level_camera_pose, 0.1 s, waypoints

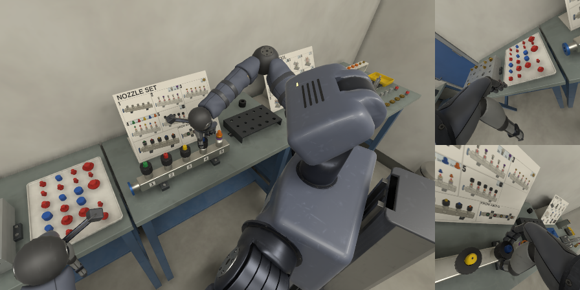R -55 634 671, 0 100 0, 11 0 99, 38, tips 14 20 124, 24 73 125, 5 72 125, -10 43 56, -22 42 51. L -361 593 208, 0 100 0, 83 0 -56, 96, tips 15 12 123, 21 -106 124, 4 -106 125, -13 -107 122, -28 -104 102. Base. Camera 761, 1 70 71, 100 -1 0
R486658418500600500511500599038t500500500i500500500m500500500r500500500l500500500 L410648302500600500583500444096t500500500i500500500m500500500r500500500l500500500 B500500500

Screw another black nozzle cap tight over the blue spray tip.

R487658418500600500479500598047t500495500i500505500m500506500r500498504l501498502 B500500499
